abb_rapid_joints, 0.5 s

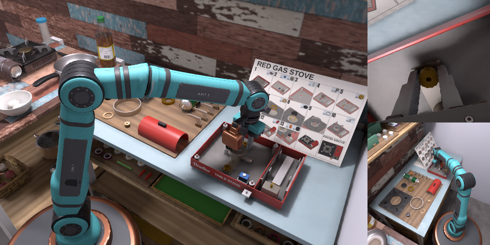R joints 32 11 96 0 73 146, 652 -375 30, 0 0 -100, 2 -100 0, 25. Camera -112 -799 830, 55 54 -64, 70 -71 0
MoveAbsJ [32.5,11.1,95.9,0.2,72.6,146.3], vmax, fine, tool0;
g_MoveTo 24.8;

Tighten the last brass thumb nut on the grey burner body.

MoveAbsJ [32.5,11.1,96.0,0.2,72.7,98.4], vmax, fine, tool0;
g_MoveTo 39.8;
